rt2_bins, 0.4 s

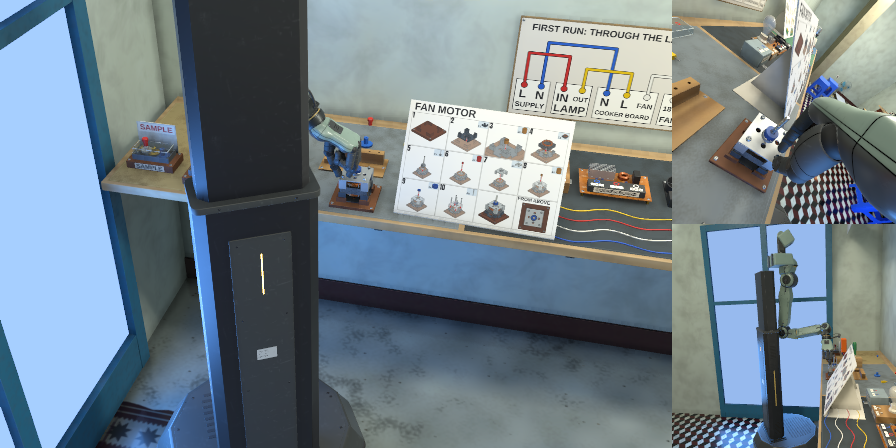R 241 -309 99, -2 -4 -100, -49 -87 5, 2, tips 20 41 148, 22 69 149, 8 54 77, -13 51 69. Base. Camera -1432 219 1183, 78 -24 -58, -28 -96 1

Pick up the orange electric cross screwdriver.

0 128 128 128 128 128 128 243 128 128 128 128 131 129 127 129 134 128 127 135 128 128 128
